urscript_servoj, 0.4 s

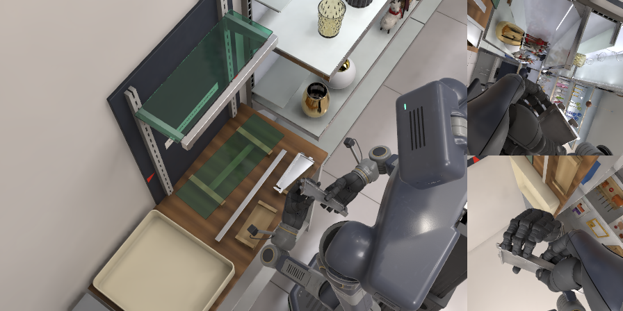R joints 11 -34 1 95 94 -89 44, 231 -10 1027, 2 79 61, 40 55 -73, 0, tips 16 40 124, 22 52 125, 4 51 125, -13 50 122, -28 49 109. L joints -7 -11 0 72 116 -90 25, 289 -14 1047, -26 -58 77, -53 75 39, 53, tips 15 11 122, 23 -58 124, 4 -55 122, -12 -52 117, -28 -84 109. Torso joints 725. Base. Camera 29 594 2528, 30 -34 -89, -81 -58 -5
servoj([0.1872, -0.5875, 0.0225, 1.6593, 1.6453, -1.5496, 0.7617]) # right
rq_move(255) # right
set_thumb([0.016, 0.040, 0.124]) # right
set_index([0.022, 0.052, 0.125]) # right
set_middle([0.004, 0.051, 0.125]) # right
set_ring([-0.013, 0.050, 0.122]) # right
set_little([-0.028, 0.049, 0.109]) # right
servoj([-0.1297, -0.1995, 0.0070, 1.2594, 2.0249, -1.5651, 0.4356]) # left
rq_move(114) # left
set_thumb([0.015, 0.011, 0.122]) # left
set_index([0.023, -0.058, 0.124]) # left
set_middle([0.004, -0.055, 0.122]) # left
set_ring([-0.012, -0.052, 0.117]) # left
set_little([-0.028, -0.084, 0.109]) # left
set_torso([0.725])
set_base([0.000, 0.000, 0.0000])

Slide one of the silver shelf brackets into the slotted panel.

servoj([0.1858, -0.5873, 0.0234, 1.6674, 1.6384, -1.5452, 0.7698]) # right
set_thumb([0.019, 0.067, 0.111]) # right
set_index([0.020, 0.038, 0.119]) # right
set_middle([0.005, 0.043, 0.121]) # right
set_ring([-0.012, 0.047, 0.120]) # right
set_little([-0.027, 0.048, 0.108]) # right
servoj([-0.1241, -0.1903, 0.0209, 1.2331, 2.0176, -1.5882, 0.4345]) # left
rq_move(59) # left
set_thumb([0.015, 0.016, 0.122]) # left
set_index([0.023, -0.081, 0.125]) # left
set_middle([0.004, -0.076, 0.124]) # left
set_ring([-0.013, -0.076, 0.120]) # left
set_little([-0.028, -0.095, 0.107]) # left
set_base([0.000, 0.000, -0.0001])
